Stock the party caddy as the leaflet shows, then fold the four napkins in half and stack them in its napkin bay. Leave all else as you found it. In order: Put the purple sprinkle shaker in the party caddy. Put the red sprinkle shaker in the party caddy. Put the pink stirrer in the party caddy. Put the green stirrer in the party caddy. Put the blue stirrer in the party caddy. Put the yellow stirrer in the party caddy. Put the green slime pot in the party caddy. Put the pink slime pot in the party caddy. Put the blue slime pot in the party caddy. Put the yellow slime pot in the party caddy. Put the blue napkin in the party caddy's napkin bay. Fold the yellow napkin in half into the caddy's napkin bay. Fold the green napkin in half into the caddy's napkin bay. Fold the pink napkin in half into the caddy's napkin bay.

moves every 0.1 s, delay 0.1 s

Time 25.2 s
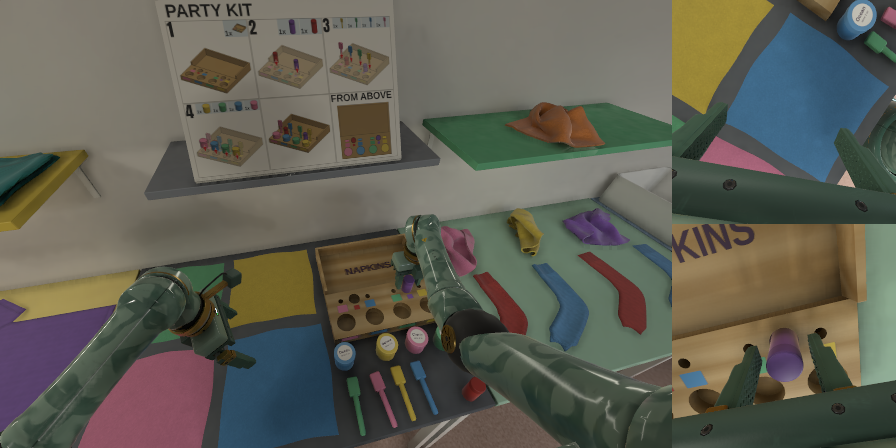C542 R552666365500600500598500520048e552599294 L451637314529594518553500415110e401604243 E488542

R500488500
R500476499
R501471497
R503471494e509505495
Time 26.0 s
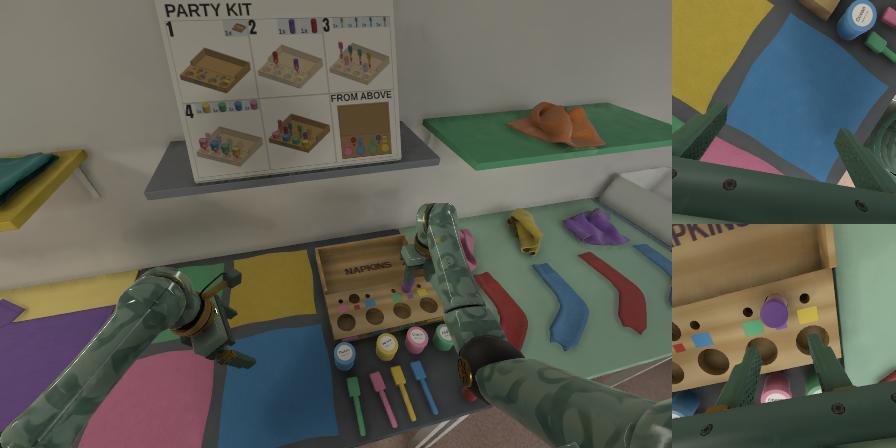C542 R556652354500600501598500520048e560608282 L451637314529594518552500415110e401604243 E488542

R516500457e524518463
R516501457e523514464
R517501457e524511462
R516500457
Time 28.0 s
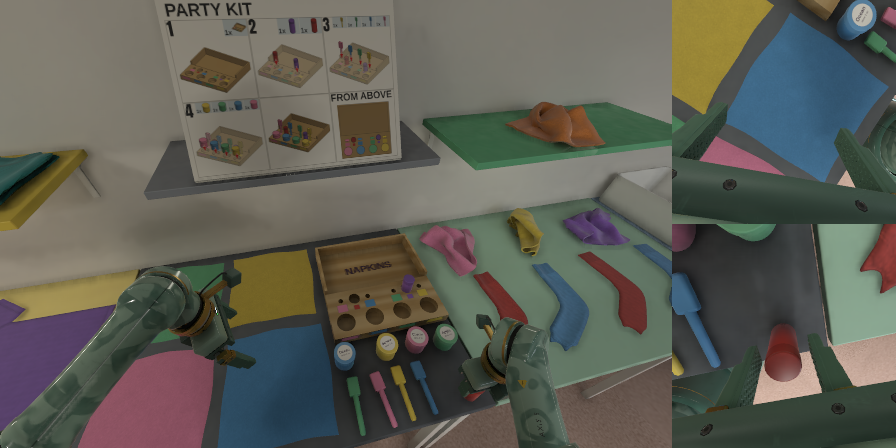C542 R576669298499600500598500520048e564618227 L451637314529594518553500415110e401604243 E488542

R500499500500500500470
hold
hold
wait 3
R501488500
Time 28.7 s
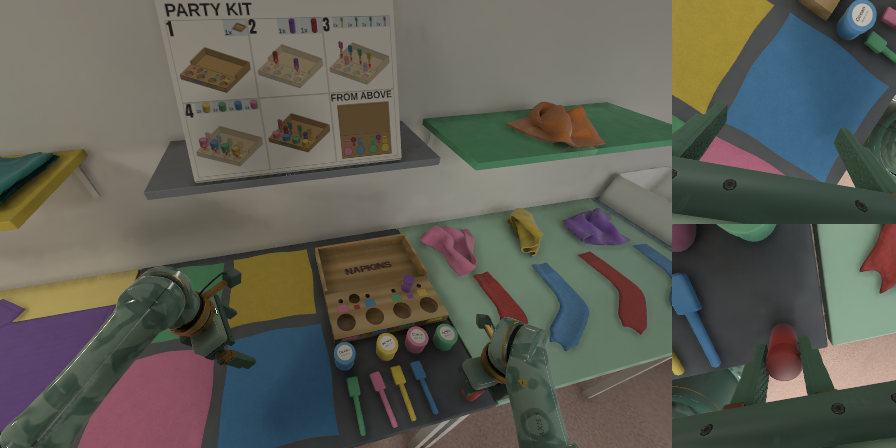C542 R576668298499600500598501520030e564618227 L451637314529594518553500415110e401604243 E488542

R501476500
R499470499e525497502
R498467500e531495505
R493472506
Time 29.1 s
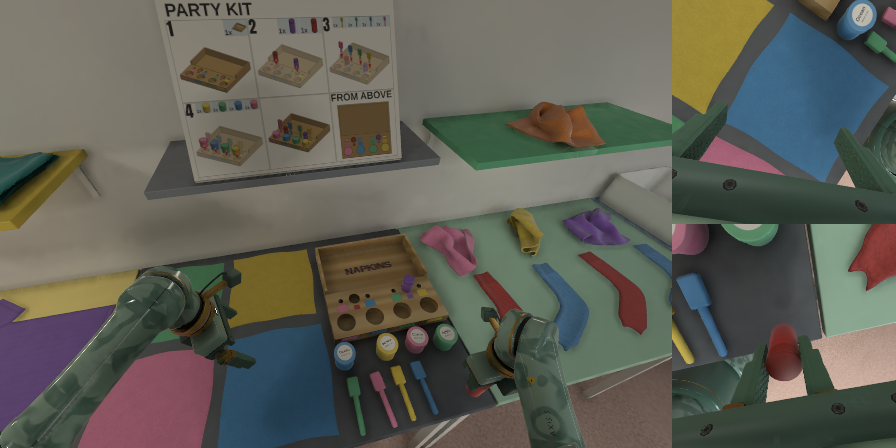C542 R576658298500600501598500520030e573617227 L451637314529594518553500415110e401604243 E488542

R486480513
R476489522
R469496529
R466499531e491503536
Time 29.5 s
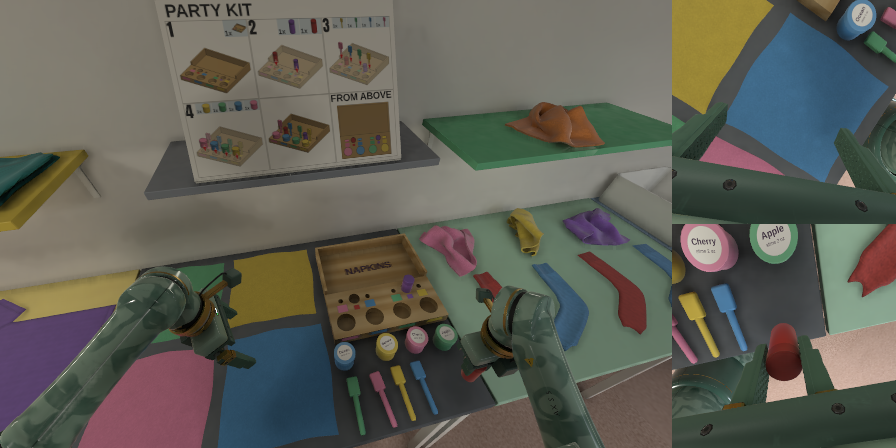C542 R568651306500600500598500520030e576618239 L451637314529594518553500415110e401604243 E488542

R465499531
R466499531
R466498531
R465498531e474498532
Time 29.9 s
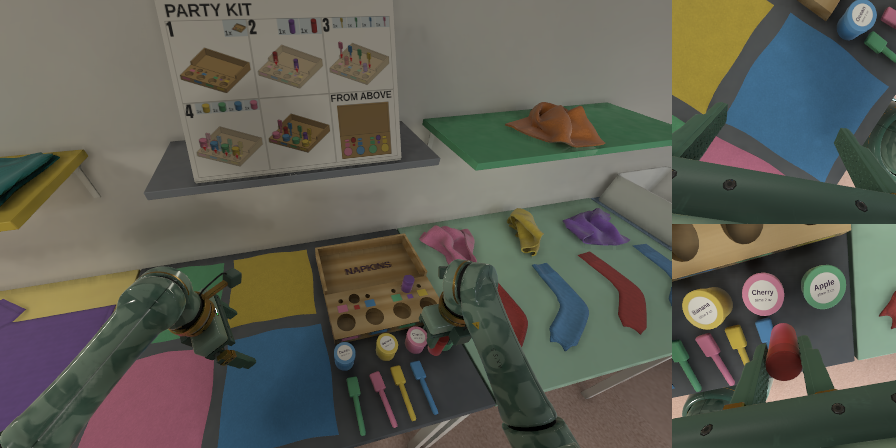C542 R553651320500600500598500520030e568618255 L451637314529594518553500415110e401604243 E488542

R465499531e472495530
R465499531e468493529
R465499531e466491528
R466499531e466489526
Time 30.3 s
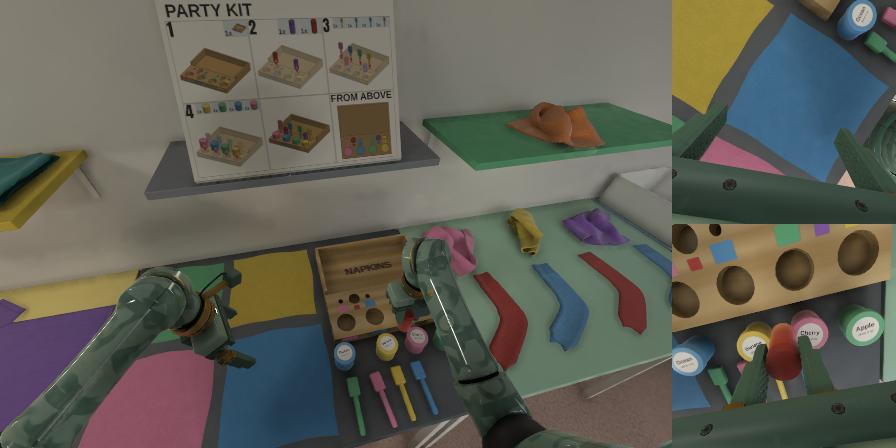C542 R538650333500600499598500520030e556615268 L451637314529594518553500415110e401604243 E488542

R465499531e465486526
R466499531e466483525
R466500531e467479525
R470505527e472479521
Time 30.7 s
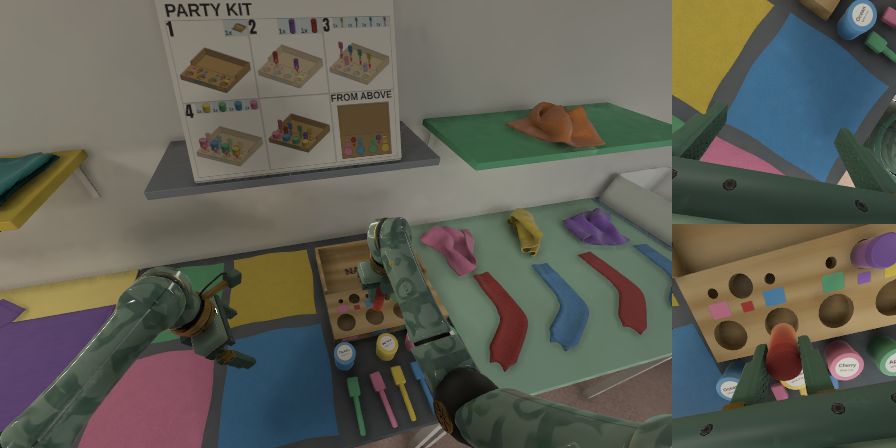C542 R525650346500600499598500520030e545609278 L451637314529594518553500415110e401604243 E488542

R475510522e477481517
R482515515e484487512
R489518509
R495517503
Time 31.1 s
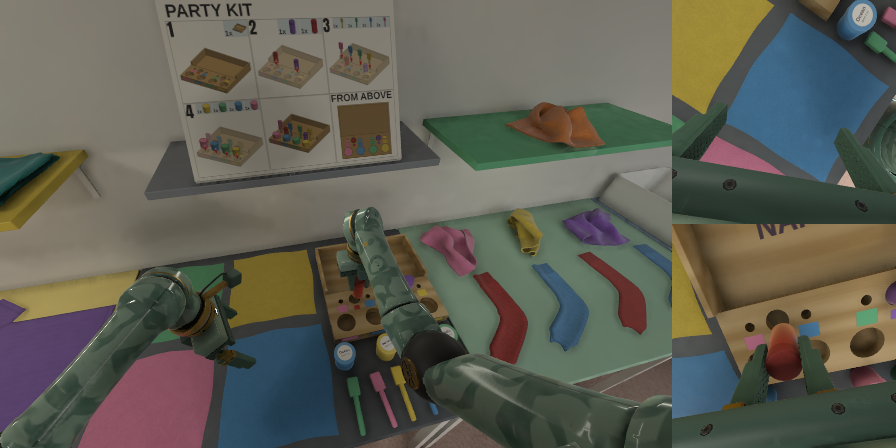C542 R514656356501600499598500520030e534600287 L451637314529594518553500415110e402604243 E488542

R497514500
R499508499
R500503499
hold
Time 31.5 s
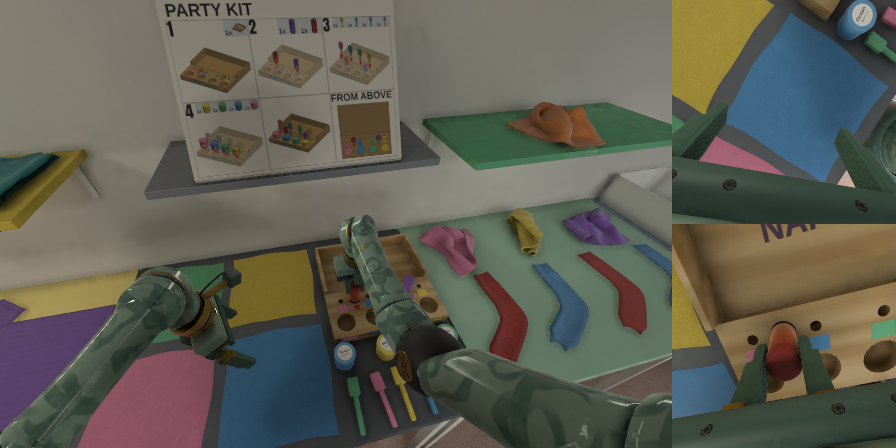C542 R513660357500600500598500520030e533600287 L451637314529594518553500415110e401604243 E488542

hold
R500500499
R501501499
R501502499
R500503499
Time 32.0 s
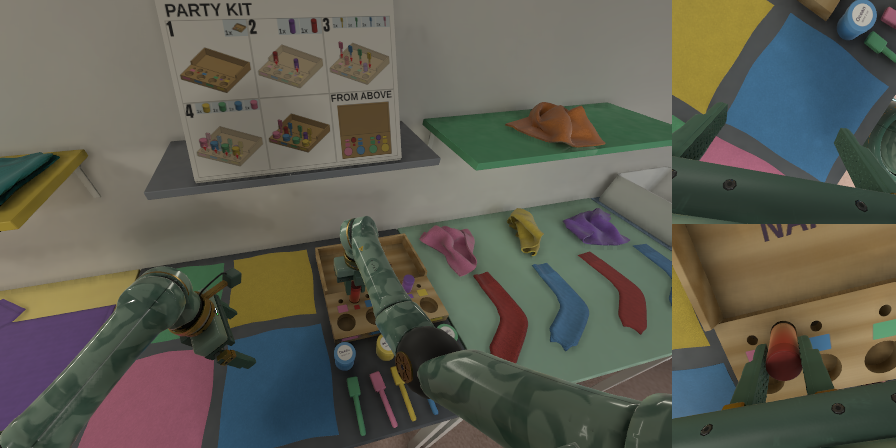C542 R513661356500600500598500520030e533600287 L451637314529594518553500415110e401604243 E488542

R500504499
R500505500
R500506500
R500507500
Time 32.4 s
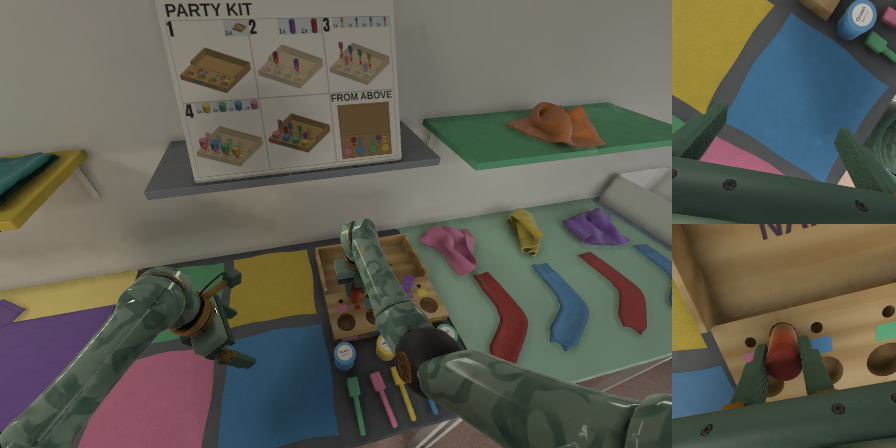C542 R513663356500600500598500520030e533600287 L451637314529594518553500415110e401604243 E488542

R500507500
R500506499
R500504499
R500502499
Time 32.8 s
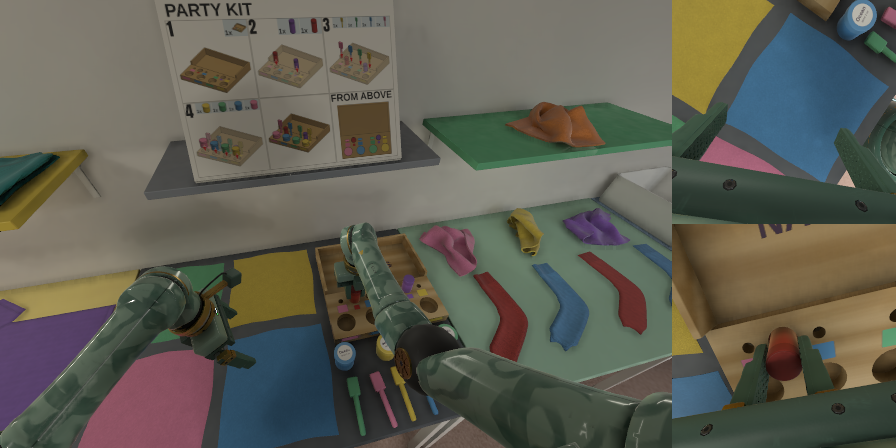C542 R513666357500600500598500520030e533599288 L451637314529594518553500415110e401604243 E488542

hold
hold
R500502499500500500513
hold
hold
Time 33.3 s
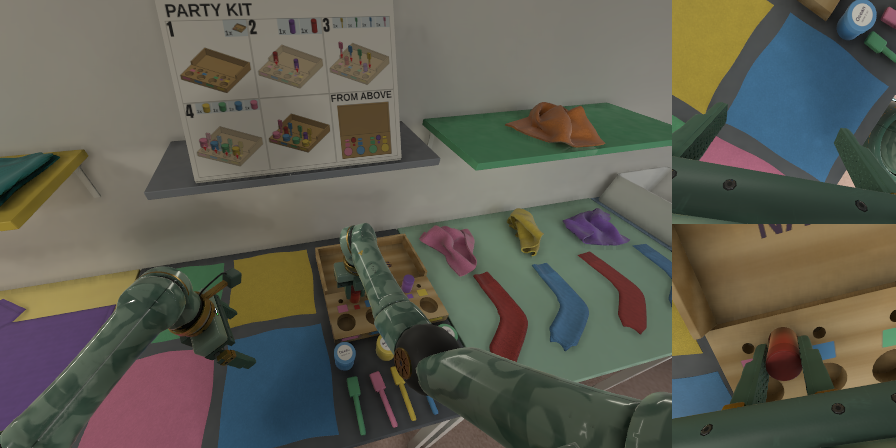C542 R513666356500600500598500520043e533599288 L451637314529594518553500415110e401604243 E488542

R500500500500500501500
hold
hold
R500485500
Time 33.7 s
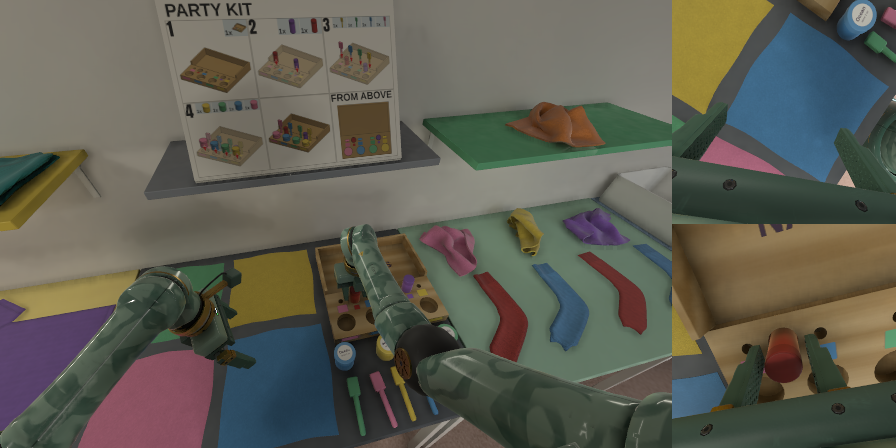C542 R513667356499600500598501520043e533599287 L451637314529594518553500415110e401604243 E488542

R500471499
R501471496500496500500e506505496
R502478493499492500500
R502486492498488500500
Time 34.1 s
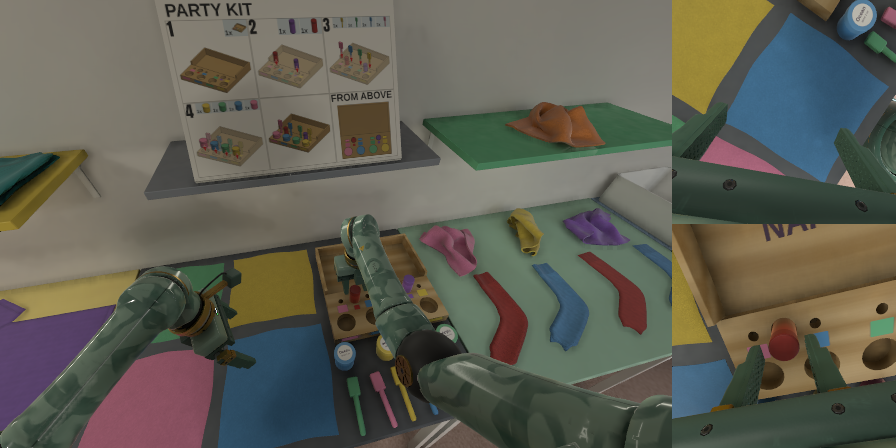C542 R513657356499600501597501524043e535602285 L451637314529594518552500415110e402604243 E488542

R501493492498483500500
R502496492499482500500
R502498491499482500500
R502499490498482500500
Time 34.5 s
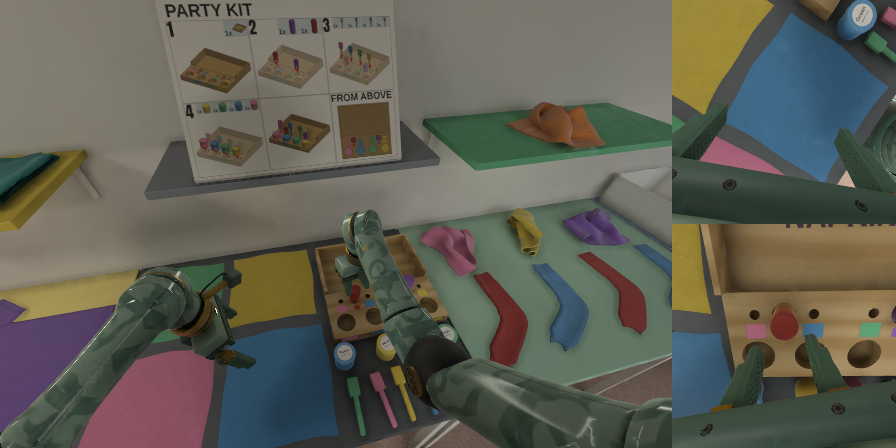C542 R514653352499600499588501547043e538604284 L451637314529594518553500415110e402604243 E488542

R502498490498482501500e513506498
R502498490499481501500e515506498
R502499489499481500500
R502499489498482500500
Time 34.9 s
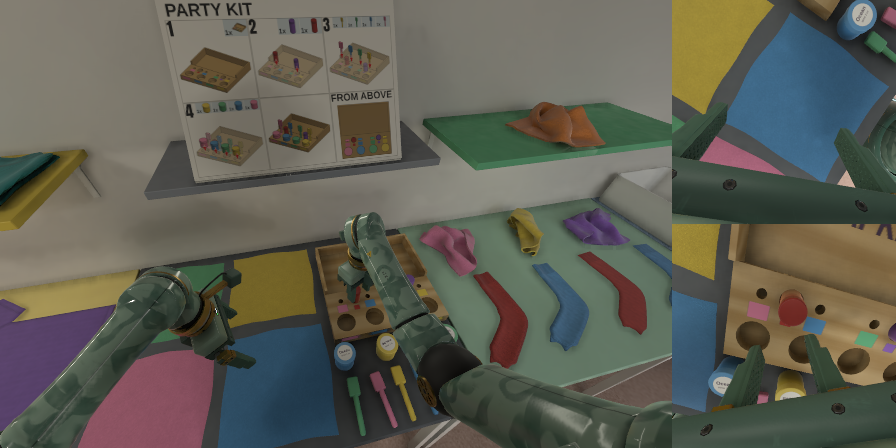C542 R515653348499600497571503570043e543606282 L451637314529594518552500415110e401604243 E488542

R502499490498482501500
R502499490499482501500
R503498490499482500500
R502498490499482500500e515502501
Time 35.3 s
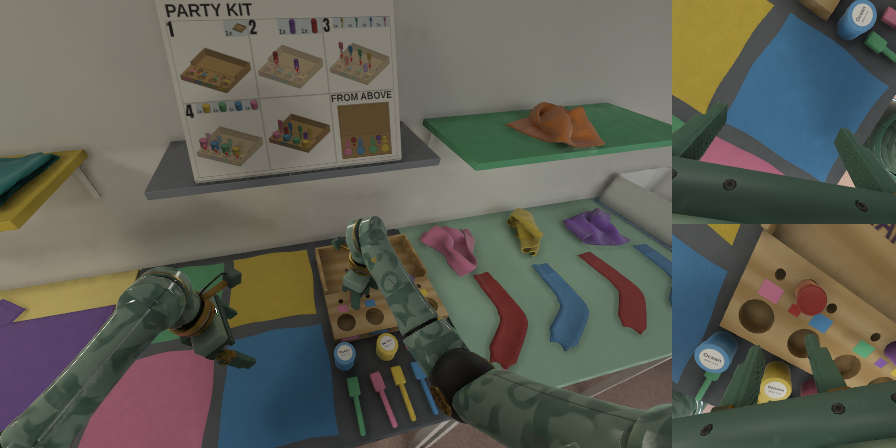C542 R516653343499600495549505587043e548608281 L451637314529594518553500415110e401604243 E488542

R502499490498482501500
R503499490498482501500
R502499490499482501500
R502499490499482500500
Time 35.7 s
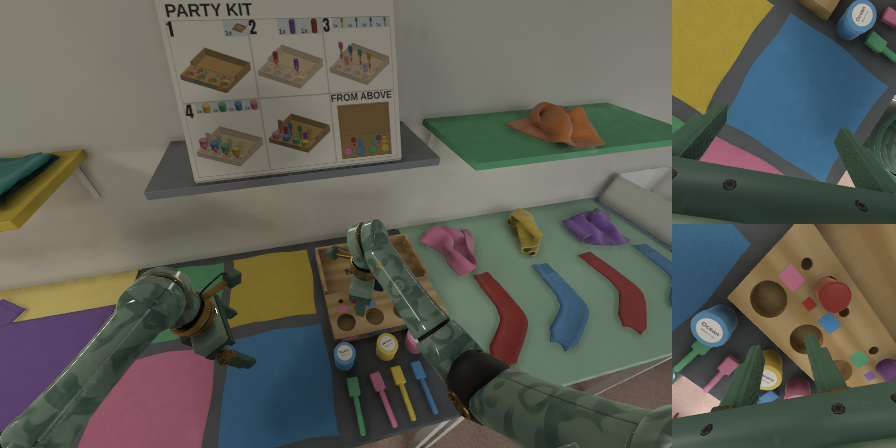C542 R517652339500600493523507597043e554609281 L451637314529594518553500415110e401604243 E488542

R502499490498482500500
R502499490498482502500
R503500490497482503500
R502500489496482503500
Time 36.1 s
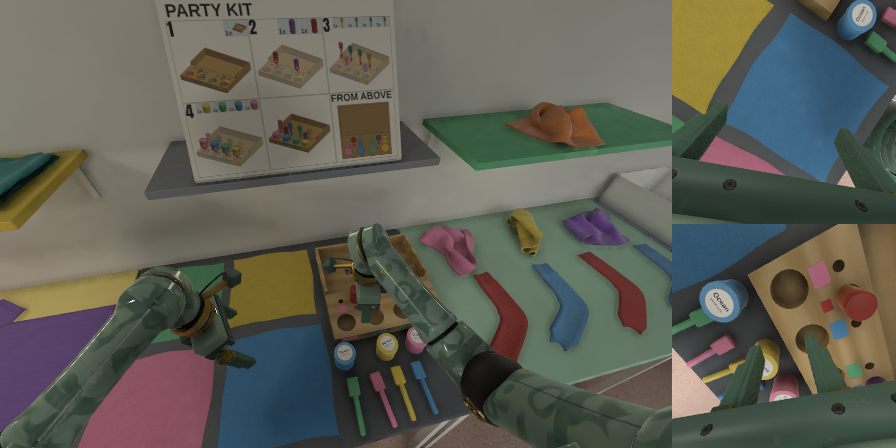C542 R518652334500600491495509599043e559609281 L451637314529594518553500415110e401604243 E488542

R502500489496483503500
R501501489496483504500e505502497
R502502489496483504500e502503495
R502501489496483504500e504501497
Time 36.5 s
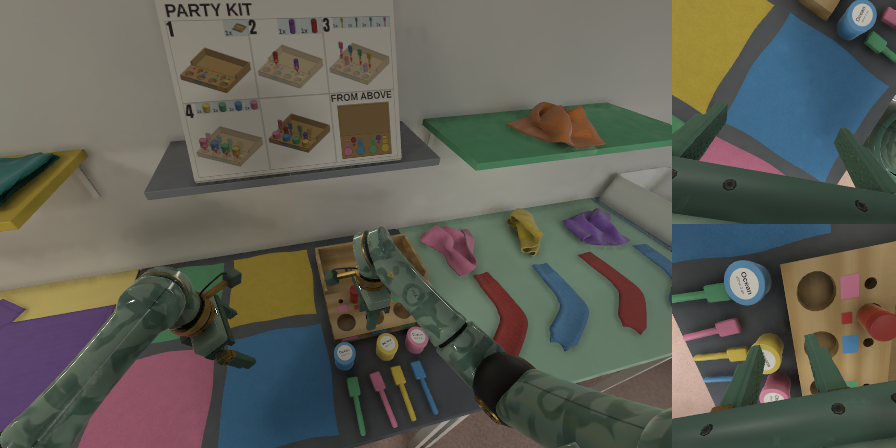C542 R518652330498599485467514593043e562610280 L451637314529594518553500415110e401604243 E488542

R502500489496483504500
R502501489496483504500e505500499
R502501489496482503500e504501499
R502501488496483503500e507499501
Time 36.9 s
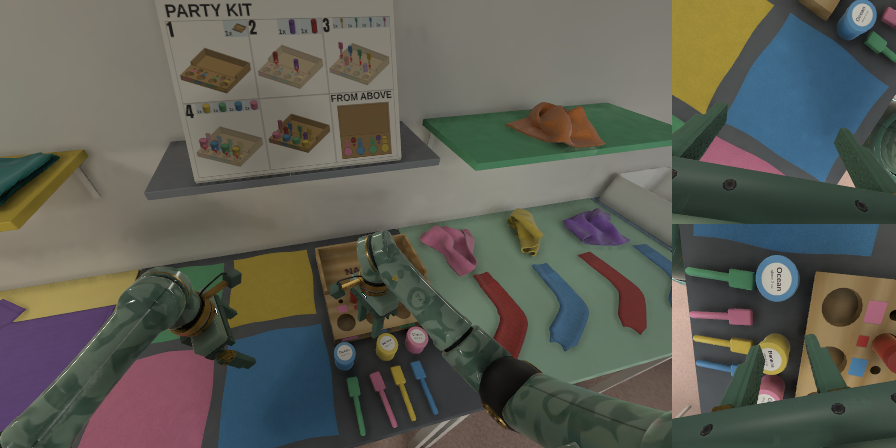C542 R519653325497598479443516580043e564610279 L451637314529594518553500415110e401605243 E488542

R502501488496483504500e507499500
R503501489496482504500e504500499
R503501489496483504500
R502501489496483504500
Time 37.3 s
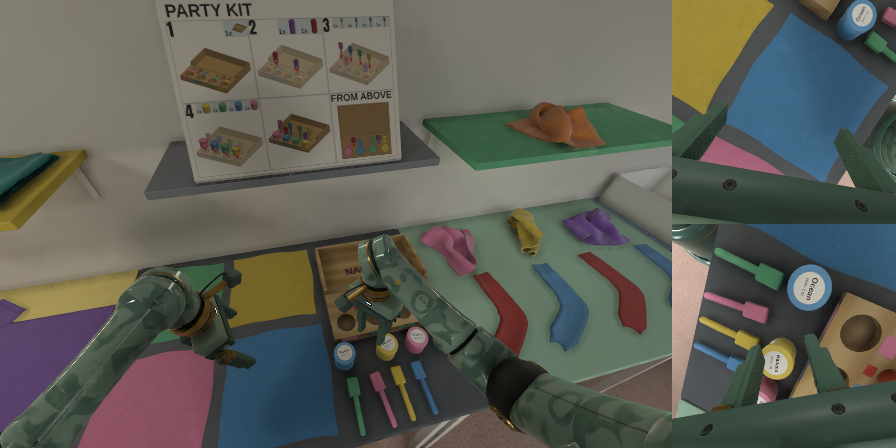C542 R520653320498596472422516561043e567610279 L451637314529594518553500415110e401604243 E488542

R502501489496483503500
R503501489496483503500e504499501
R503501489496483504500
R503501489496483504500
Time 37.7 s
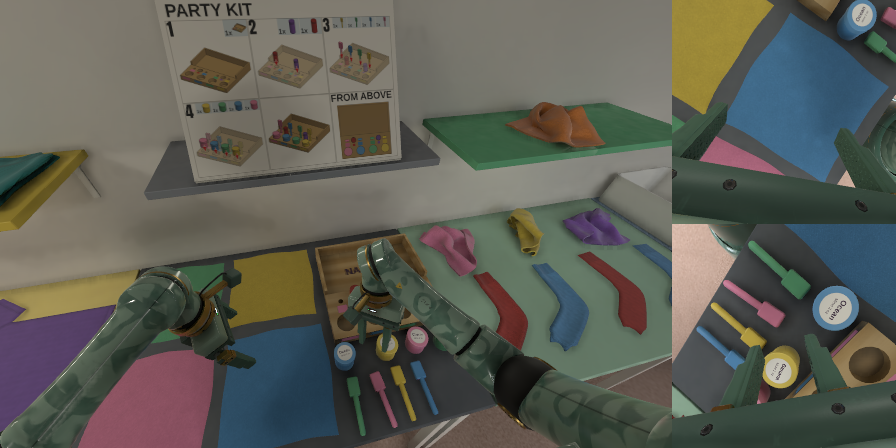C542 R521654315501594466408514537043e569609280 L451637314529594518553500415110e401604243 E488542

R503500489496483504500
R503501489496483504500
R503501489496482504500e503498502
R503501490496482503500e503498502
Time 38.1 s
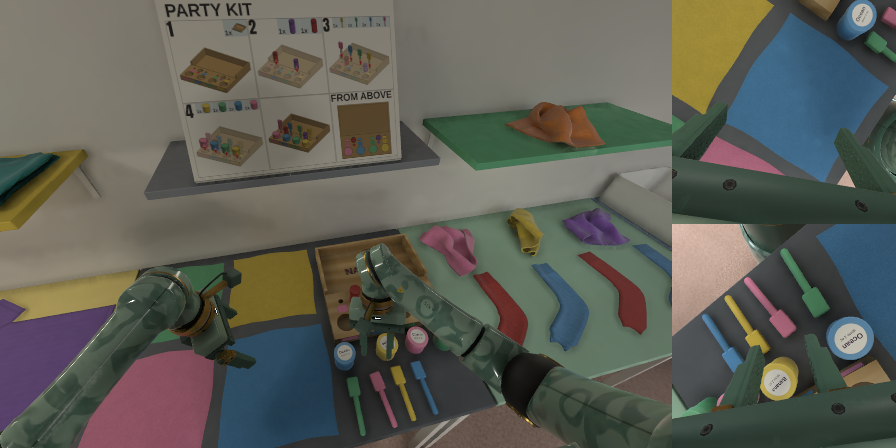C542 R523655310505592462401509510043e572608280 L451637314529594518553500415110e401604243 E488542

R503501490496483503500e504498503
R503501489495483504500e503499501
R503500489496483504500e502499501
R503500491497485503500
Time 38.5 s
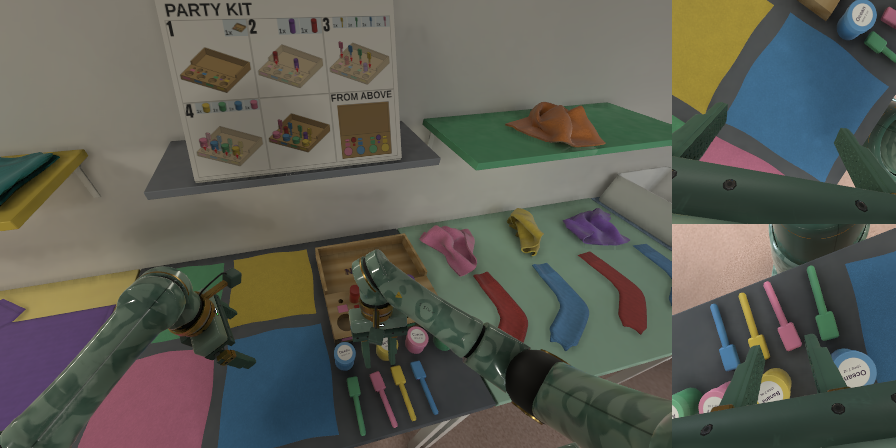C542 R524655306510590458402503483043e573607281 L451637314529594518553500415110e401604243 E488542

R502501493497489502500
R501500496498494501500
hold
hold
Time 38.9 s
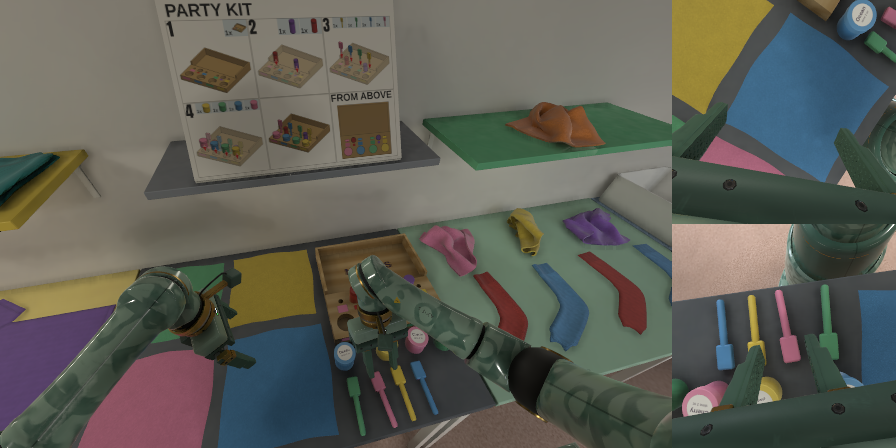C542 R525655303514589457405500469043e574606282 L451637314529594518553500415110e401604243 E488542

R500500500
R500502500
R500509499
R499517499500500500497
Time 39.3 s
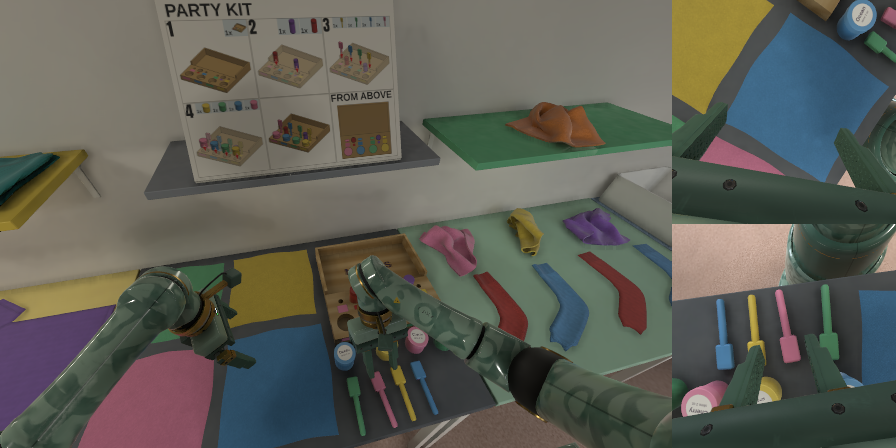C542 R525657303514589457405500469043e573607281 L451637314529594518553500415110e401604243 E488542

R499524499
R499527499501501500500e483513480
R500525499e483512480
R500521499e484509484
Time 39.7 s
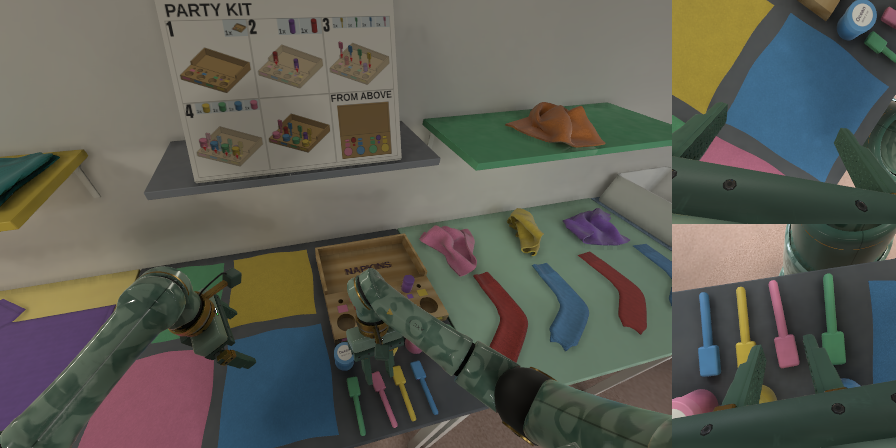C542 R524668303513589456405500470040e567612274 L451637314529594518553500415110e401604243 E488542

R500517500e486507488
R500515500e488505490
R500512499e490503492
R500509499e492503494
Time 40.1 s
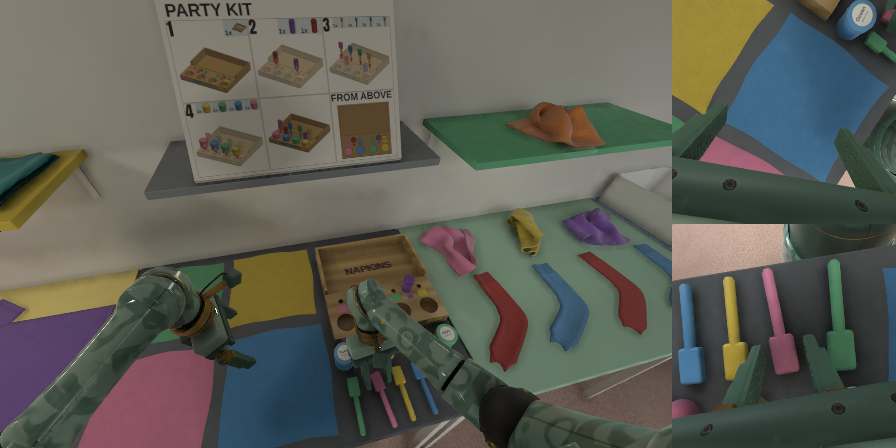C542 R524675303513589457405500470040e561614270 L451637314529594518553500415110e401604243 E488542

R500505500
hold
R500500500
hold
R500500499500500500475
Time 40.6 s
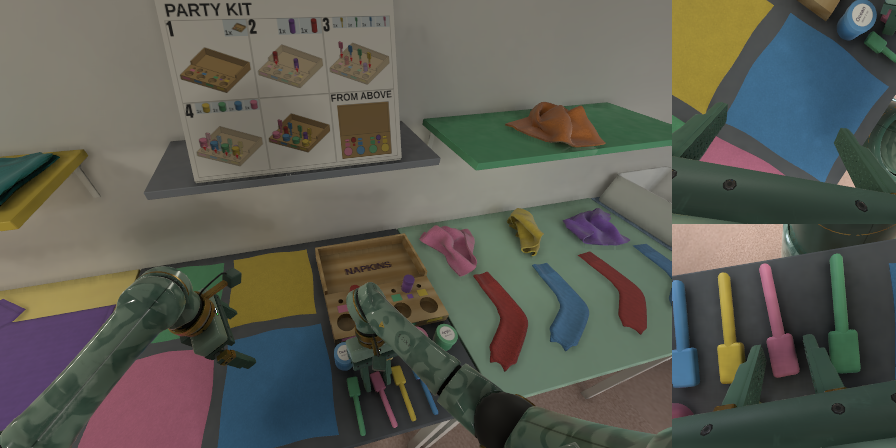C542 R524676303513589457405500470040e560615269 L451637314529594518553500415110e401604243 E488542

hold
hold
hold
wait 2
R500489501
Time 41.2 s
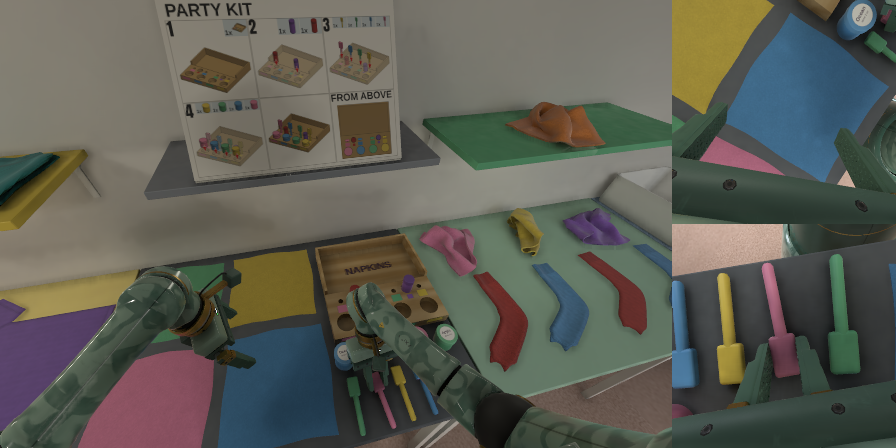C542 R524676302513589457405500470025e560615269 L451637314529594518553500415110e401604243 E488542

R500478501
R499474501501500500500
R498474503502500501500
R496479507507501503500
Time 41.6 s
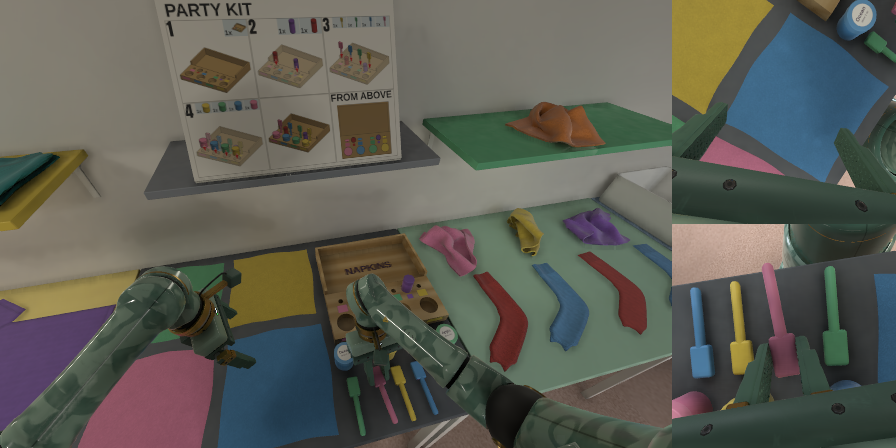C542 R524666304513590459405500470025e566613273 L451637314529594518553500415110e401604243 E488542

R494484510513502504500
R494487512516502504500
R493487514516502504500
R493487514516502504500
